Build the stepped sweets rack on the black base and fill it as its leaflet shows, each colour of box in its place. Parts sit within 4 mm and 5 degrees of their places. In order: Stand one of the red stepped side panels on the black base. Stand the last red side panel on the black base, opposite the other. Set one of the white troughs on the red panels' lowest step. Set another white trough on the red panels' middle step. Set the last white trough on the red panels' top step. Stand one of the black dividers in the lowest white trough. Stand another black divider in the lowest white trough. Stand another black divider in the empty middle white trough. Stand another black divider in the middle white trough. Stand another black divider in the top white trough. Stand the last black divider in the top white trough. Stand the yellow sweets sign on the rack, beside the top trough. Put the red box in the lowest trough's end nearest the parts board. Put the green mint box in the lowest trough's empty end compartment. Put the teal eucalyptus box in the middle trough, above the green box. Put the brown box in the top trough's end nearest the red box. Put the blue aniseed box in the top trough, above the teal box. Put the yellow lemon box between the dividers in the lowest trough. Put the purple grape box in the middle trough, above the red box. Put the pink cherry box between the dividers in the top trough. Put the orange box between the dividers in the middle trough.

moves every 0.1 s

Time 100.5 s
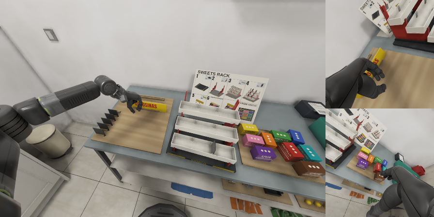C543 R624581260500600500537500593096t515488623i521606624m504606625r487607622l472604602e612566167 L459616371500600498431499427015t515468624i523439626m506438626r490460566l479461560e392563297

L446505526501481500500e488496490
L447505526501481501500
L447505526501481501500
L446505526501481500500
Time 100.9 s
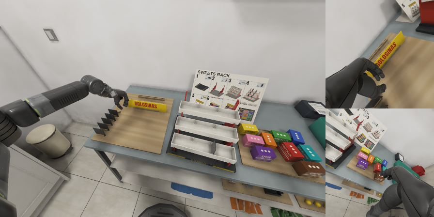C543 R624581260500600500537500593096t515488623i521606624m504606625r487607622l472604602e612566167 L438618380500600499453499412015t515468624i523439626m506438626r490460566l479461560e388563293

L445505526501481500500
L447507525501481500500
L452513524500483501500e504502504
L460519520500486501500e506505505
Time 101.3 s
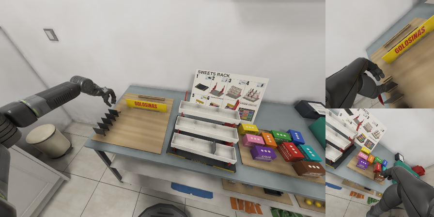C543 R624581260500600500537500593096t515488623i521606624m504606625r487607622l472604602e612566167 L418622390500600499475499403015t515468624i523439626m506438626r490460566l479461560e388564293

L475523513501492501500e505506504
L488523506e504510503
L497515502e502506501
L500506501500500500500
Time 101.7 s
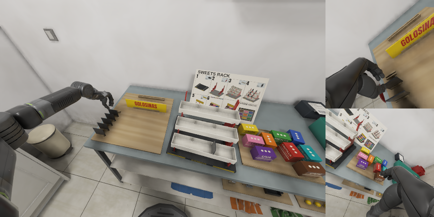C543 R624581260500600500537500593096t515488623i521606624m504606625r487607622l472604602e612566167 L413629392500600500480500402015t515468624i523439626m506438626r490460566l479461560e389567294

hold
hold
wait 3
L501500500
hold
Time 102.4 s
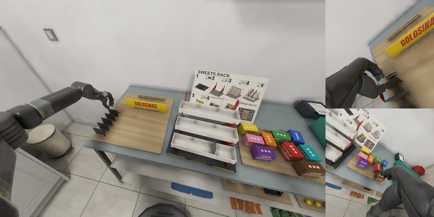C543 R624581260500600500537500593096t515488623i521606624m504606625r487607622l472604602e612566167 L413629392500600500480500402015t515468624i523439626m506438626r490460566l479461560e389567294

hold
L500500501
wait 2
L501509500
L501518500
L501524500
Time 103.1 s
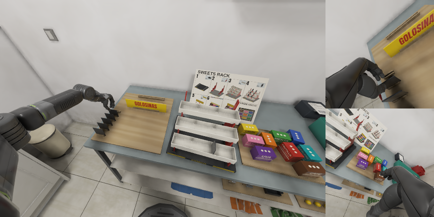C543 R624581260500600500537500593096t515488623i521606624m504606625r487607622l472604602e612566167 L413634392500600500480500402015t515468624i523439626m506438626r490460566l479461560e390568294

L500522500
L500514500
hold
L500500501
hold
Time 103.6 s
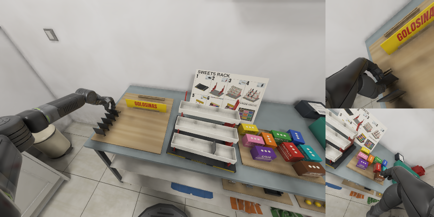C543 R624581260500600500537500593096t515488623i521606624m504606625r487607622l472604602e612566167 L413638392500600500480500402015t515468624i523439626m506438626r490460566l479461560e391571295

hold
Lt501488498i498507498m499507497
hold
Lt501488498i498507498m499507497
Lt502488496i499507497m499507496
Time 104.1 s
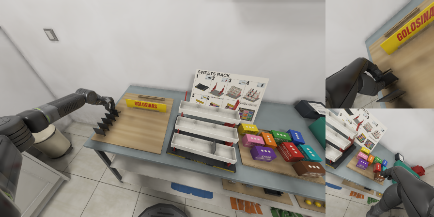C543 R624581260500600500537500593096t515488623i521606624m504606625r487607622l472604602e612566167 L413639391500600500480500402000t516459623i521444624m505444623r490460566l479461560e391571295

Lt502486494i499507497
hold
Lt502487495m500507496
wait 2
L500499501500504500500
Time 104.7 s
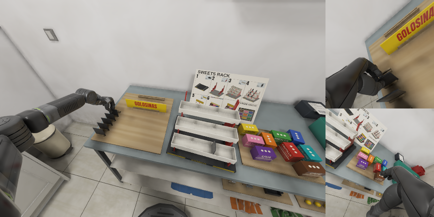C543 R624581260500600500537500593096t515488623i521606624m504606625r487607622l472604602e612566167 L413638391500600500480500402000t516458623i521445624m503445622r490460566l479461560e391571295

L500497501500509500500
L500491501
L500482501
L500470500500501500500
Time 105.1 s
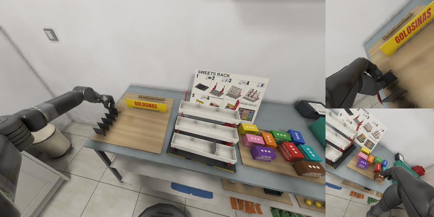C543 R624581260500600500537500593096t515488623i521606624m504606625r487607622l472604602e612566167 L413634391500600500472500404000t516458623i521444624m504446622r490460566l479461560e391570294

L500464500
L500467500500500500500
L500474501e497487500
L500486501
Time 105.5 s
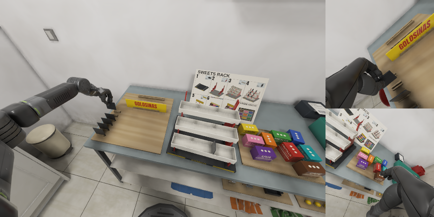C543 R624581260500600500537500593096t515488623i521606624m504606625r487607622l472604602e612566167 L413622392500600500472500404000t516458623i521444624m504446622r490460566l479461560e389565294

hold
hold
hold
hold
L510494495500504500500
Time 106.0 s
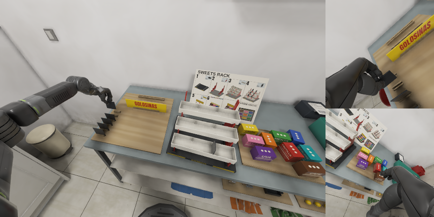C543 R624581260500600500537500593096t515488623i521606624m504606625r487607622l472604602e612566167 L413622391500600500472500404000t516458623i521444624m504446622r490460566l479461560e388564294

L521489489501508500500
L535487483501514501500
L542491478501517501500
L548492476501520500500
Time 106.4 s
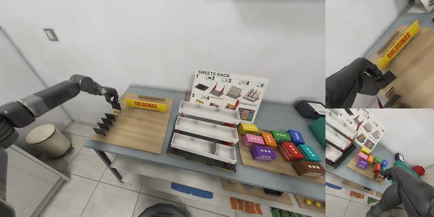C543 R624581260500600500537500593096t515488623i521606624m504606625r487607622l472604602e612566167 L427617384499600502454501411000t516458623i521444624m504446622r490460566l479461560e386563292

L548493475501520500500e498497498
L547493476501520500500e501495502
L547493476502520501500
L548493476501520500500
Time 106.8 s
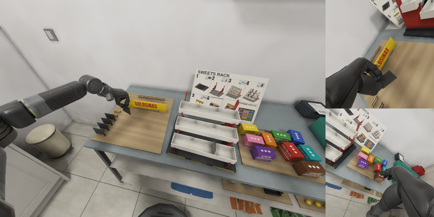C543 R624581260500600500537500593096t515488623i521606624m504606625r487607622l472604602e612566167 L447615375499600505431503427000t516458623i521444624m504446622r490460566l479461560e386562292

L548492476501520500500
L548492476501520500500
L548493476501520501500
L547492476501519500500
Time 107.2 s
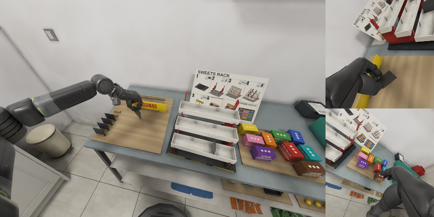C543 R624581260500600500537500593096t515488623i521606624m504606625r487607622l472604602e612566167 L465612365499600507414503448000t516458623i521444624m504446622r490460566l479461560e390563295

L548492476501520500500e516499514
L547493476502520500500e519497516
L546493476502520501500
L546493475501519501500
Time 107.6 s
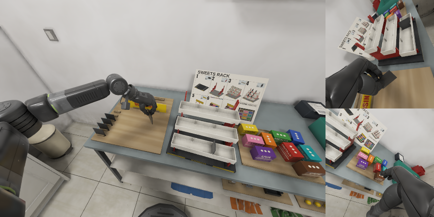C543 R624581261500600500537500593096t515488623i521606624m504606625r487607622l472604602e612566167 L484609356500600509404503474000t516458623i521444624m504446622r490460566l479461560e396563301

L547492476501519500500
L548492476501520500500
L547493476501520500500e531497518
L547492476501520500500
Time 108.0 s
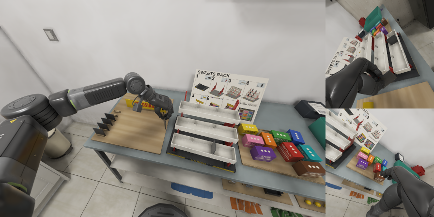C543 R624581260500600500537500593096t515488623i521606624m504606625r487607622l472604602e611566167 L504606346503599511400502501000t516458623i521444624m504446622r490460566l479461560e408562308

L546493477502519501500
L546493476502519501500
L546493475501520500500
L545497476501520500500
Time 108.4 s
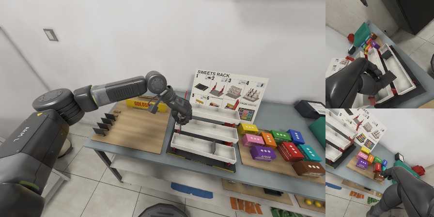C543 R624581260500600500537500593096t515488623i521606624m504606625r487607622l472604602e611566167 L522603336504599512404501527000t516458623i521444624m504446622r490460566l479461560e423562315

L543504478501518500500e543502509
L536517481501513500500
L525528487501507500500
L513533493
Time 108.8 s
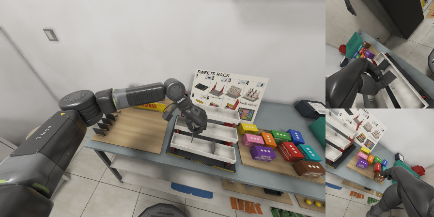C543 R624581260500600500537500593096t515488623i521606624m504606625r487607622l472604602e611566167 L535611330505599512409500542000t516458623i521444624m504446622r490460566l479461560e436565318

L505529498500501499500
L500518501
hold
L499500500
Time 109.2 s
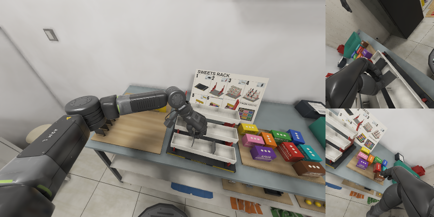C543 R624581260500600500537500593096t515488623i521606624m504606625r487607622l472604602e611566167 L537617329506599512410500543000t516458623i521444624m504446622r490460566l479461560e438570317

hold
hold
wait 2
L498499501
hold
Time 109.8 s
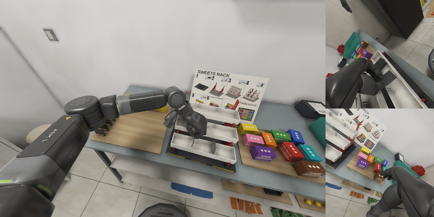C543 R624581260500600500537500593096t515488623i521606624m504606625r487607622l472604602e611566167 L536617329506599512409500543000t516458623i521444624m504446622r490460566l479461560e438570317

L498499501
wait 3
L499501501500500501500
L500502501
L500503501499501501500
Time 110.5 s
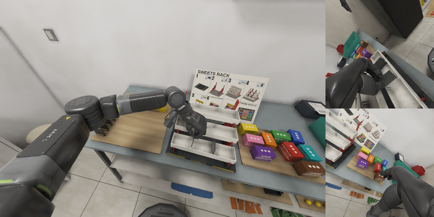C543 R624581260500600500537500593096t515488623i521606624m504606625r487607622l472604602e611566167 L536617330505599512410500543000t516458623i521444624m504446622r490460566l479461560e438570317

L500504501
L500504501
L500504501
L500504500
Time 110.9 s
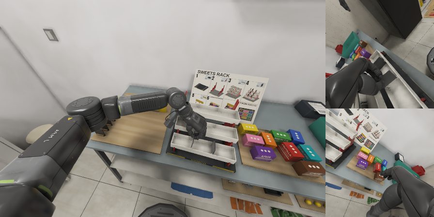C543 R624581260500600500537500593096t515488623i521606624m504606625r487607622l472604602e611566167 L536619330505599511410500543000t516458623i521444624m504446622r490460566l479461560e439571317

L500503499
L498502499
L497502500499500500500
L498503502495500502500
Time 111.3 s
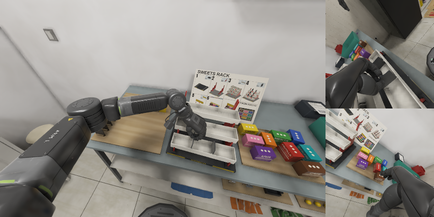C543 R624581260500600500537500593096t515488623i521606624m504606625r487607622l472604602e611566167 L536620329505599511410500543000t516458623i521444624m504446622r490460566l479461560e439571317

L501504504492500503500
L502503505491500503500
L502504505492500502500
L500504505492500502500
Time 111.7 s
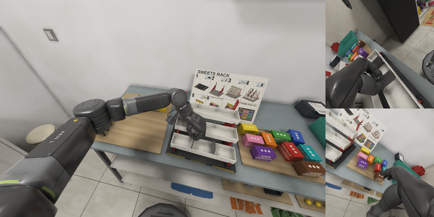C543 R624581260500600500537500593096t515488623i521606624m504606625r487607622l472604602e611566167 L537622330501600500410501543000t516458623i521444624m504446622r490460566l479461560e443573316

L499505505493500502500e511500500
L499506504495500502500
L500509503
L500512502500500500500
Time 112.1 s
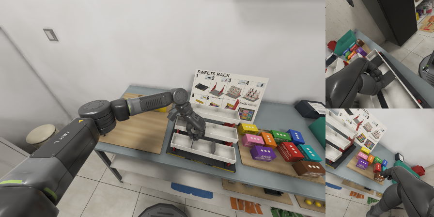C543 R624581260500600500537500593096t515488623i521606624m504606625r487607622l472604602e611566167 L537624331499600493410502543000t516458623i521444624m504446621r490460566l479461560e447574316

L500512502
L499508501
hold
hold
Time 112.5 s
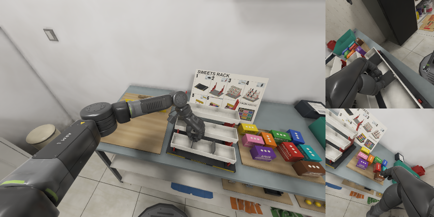C543 R624581260500600500537500593096t515488623i521606624m504606625r487607622l472604602e611566167 L537628332500600494410502543000t516458623i521444624m504446621r490460566l479461560e447576316

Li500506498
Lm500506497
Lt500505500i499497500m500496500
Lt501504499
Lt501503498i499497500
Lt500506499i499497500m501496500
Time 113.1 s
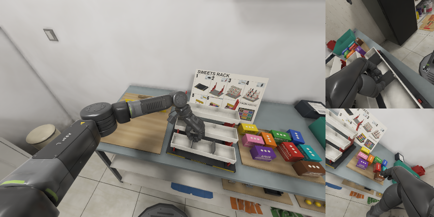C543 R624581260500600500537500593096t515488623i521606624m504606625r487607622l472604602e611566167 L537628332499600494410502543004t517461622i520441624m504443621r490460566l479461560e447576316

Lt499504501i500497500m500495501
Lt499502502i501497500m499495501
Li501497500m499495501
Li501497500
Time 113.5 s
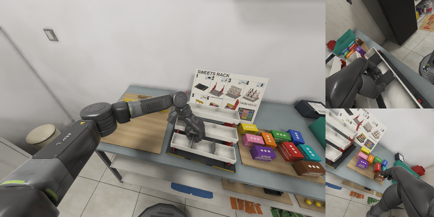C543 R624581260500600500537500593096t515488623i521606624m504606625r487607622l472604602e611566167 L537628332499600494410502543013t516465623i520438624m503437622r490460566l479461560e447576316

Li500497500
hold
Li500499499
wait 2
L499488501
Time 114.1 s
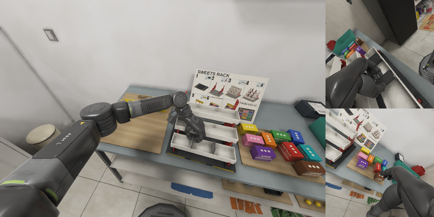C543 R624581260500600500537500593096t515488623i521606624m504606625r487607622l472604602e611566167 L537628332499600494410502543014t516464623i521435623m503435623r490460566l479461560e447576316

L497476502499499500500
L486465504500497500500m500500501
L472466507500493500500t499502500i500503500m501501501
L456478510500488500500t499503500m501502501e453486499
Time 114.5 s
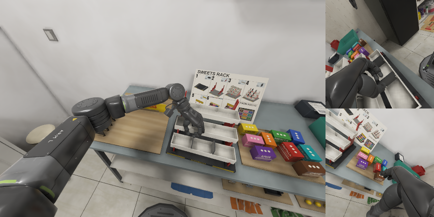C543 R624581260500600500537500593096t515488623i521606624m504606625r487607622l472604602e611566167 L532617333500600494408502539014t516465623i521435623m503435623r490460566l479461560e440571317

L446495512499484500500t499503501i500503500m501502501e445492494
L442505513500483501500i500503500m500501501
L442507513500482501500m500500501
L443506513500482501500t500501500i500501501
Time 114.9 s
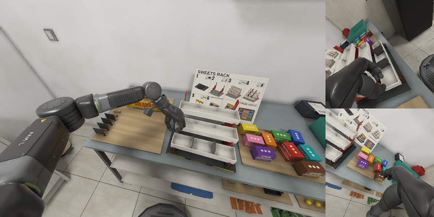C543 R624581260500600500537500593096t515488623i521606624m504606625r487607622l472604602e612566167 L511617337500600494402501518015t515468624i521439623m504437625r490460566l479461560e418569312

L443506513500482501500
L442506513500482501500i500499501e452496475
L441507513500482501500i500498501e455495473
L442506514500482500500e460497472
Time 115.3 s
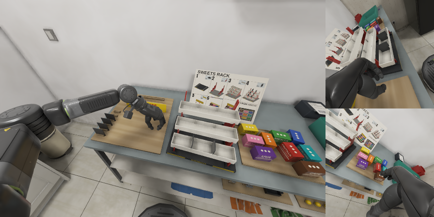C543 R624581260500600500537500593096t515488623i521606624m504606625r487607622l472604602e612566167 L488619342501600495400500493016t515469624i521438624m504437625r490460566l479461560e399568303

L443507514500482500500i500498501e463497471
L443507513500482501500
L443507513500482501500
L443507513501482501500
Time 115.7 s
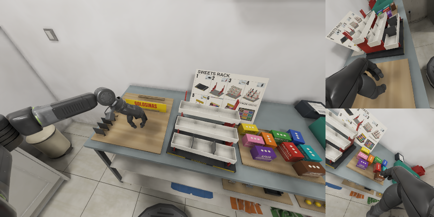C543 R624581260500600500537500593096t515488623i521606624m504606625r487607622l472604602e612566167 L466622346502600495405500468017t515469624i521436625m504437625r490460566l479461560e386567290

L445507513501483501500
L457510511500487501500
L473514507500492501500
L487511504
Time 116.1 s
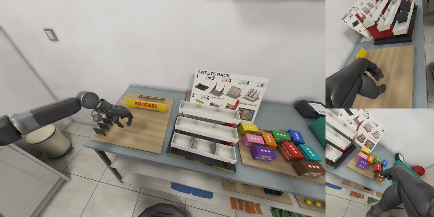C543 R624581260500600500537500593096t515488623i521606624m504606625r487607622l472604602e612566168 L449625350502600496413500451017t515469624i521436625m504437625r490460566l479461560e379567282

hold
hold
hold
hold
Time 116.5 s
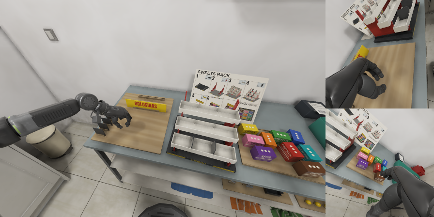C543 R624581260500600500537500593096t515488623i521606624m504606625r487607622l472604602e612566167 L447627350501600497413499450017t515469624i521436625m504437625r490460566l479461560e379567281

hold
L502501501
hold
hold
hold
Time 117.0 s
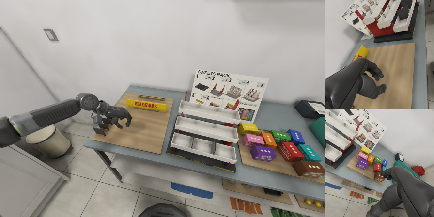C543 R624581260500600500537500593096t515488623i521606624m504606625r487607622l472604602e612566167 L448627350501600496413499450017t515469624i521436625m504437625r490460566l479461560e379567281

B500499500
B501492497
B502479491
B503465485
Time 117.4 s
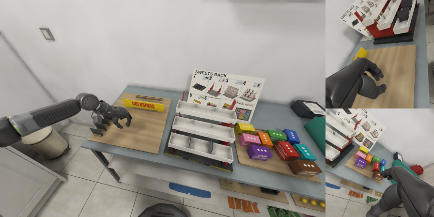C543 R625580260501600500537500593096t515488623i521606624m504606625r487607622l472604602e613566168 L449627350502600496413500450017t515469624i521436625m504437625r490460566l479461560e380567281

B503454481
B504448479
B504446479
B504449479
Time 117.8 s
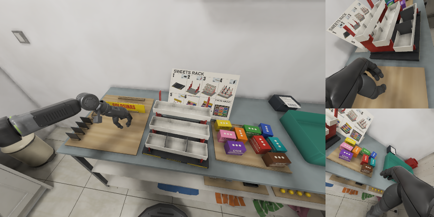C543 R624581260500600500537500593096t515488623i521606624m504606625r487607622l472604602e609566168 L447627350501600496413499451017t515469624i521436625m504437625r490460566l479461560e375567281

B503459483
B502471488
B501486494
hold
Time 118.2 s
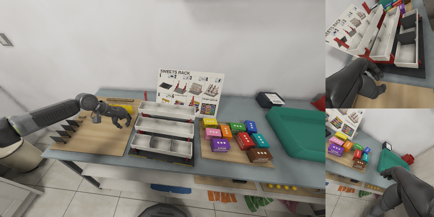C543 R623581261500600500537500593096t515488623i521606624m504606625r487607622l472604602e610566168 L446627350501600496413499451017t515469624i521436625m504437625r490460566l479461560e377567281

hold
hold
hold
hold
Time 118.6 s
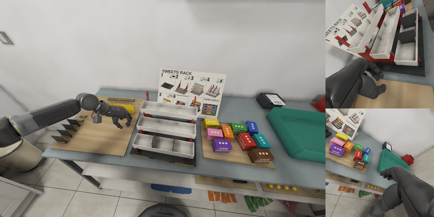C543 R624581260500600500537500593096t515488623i521606624m504606625r487607622l472604602e612566167 L448627350501600496413499450017t515469624i521436625m504437625r490460566l479461560e379567281

L502499501
hold
hold
L486498504500496500500i503501500m502500500
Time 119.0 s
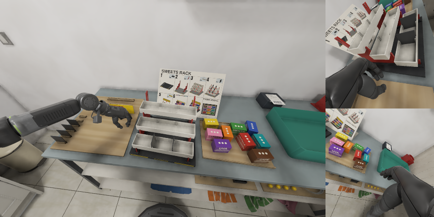C543 R624581260500600500537500593096t515488623i521606624m504606625r487607622l472604602e612566167 L448627350501600496413499450017t515469624i521436625m504437625r490460566l479461560e379567282

L473496507500492500500t500497500r500500499l500500499
L457496510500487500500t501492498i502504499m502503499r500500498l500500498
L449498512500484500500t500499500i501501500m501500500r500500499l500500499
L442500514501482501500t500503500m500501500r500500501l500500501
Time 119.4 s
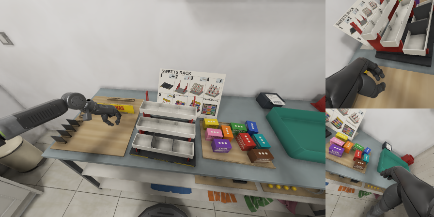C543 R624581260500600500537500593096t515488623i521606624m504606625r487607622l472604602e612566167 L431626354502600497424499435011t516465624i524439625m506438625r490460565l478461559e375565275

L441501514501482501500m500500501r500500501
L442501514500482501500
L441500514500482501500
L443500513500482501500e495494490
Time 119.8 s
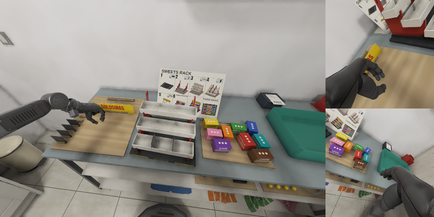C543 R624581261500600500537500593096t515488623i521606624m504606625r487607622l472604602e612566168 L407626359501600498442499419015t515468624i524438625m506438625r490460566l478461560e372564269

L442500513501482501500e496495492
L443499514501482501500e497495494
L442501513501482501500
L442500514501482501500
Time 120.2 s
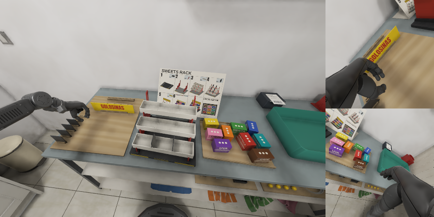C543 R624580260500600500537500593096t515488623i521606624m504606625r487607622l472604602e612565168 L385626363501600499463500407015t515469624i524438625m506438625r490460566l478461560e371562267

L443499514501482501500
L444500514500482501500
L447501513500483501500
L458506510500487501500
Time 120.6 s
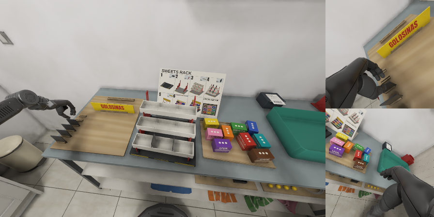C543 R624580260500600500537500593096t515488623i521606624m504606625r487607622l472604602e612565168 L362626368501600499486500401015t515469624i524438625m506438625r490460566l478461560e372563270

L473510507501492501500
L488509504501496501500
hold
L500500501
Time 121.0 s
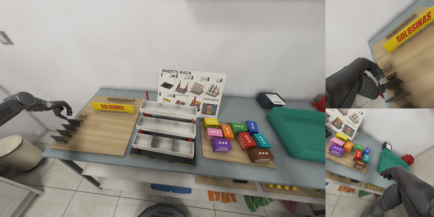C543 R624580260500600500537500593096t515488623i521606624m504606625r487607622l472604602e612565167 L357629369500600501492501400015t515469624i524438625m506438625r490460566l478461560e374565272

hold
hold
L502506500499501500500
L502512500
L502517500
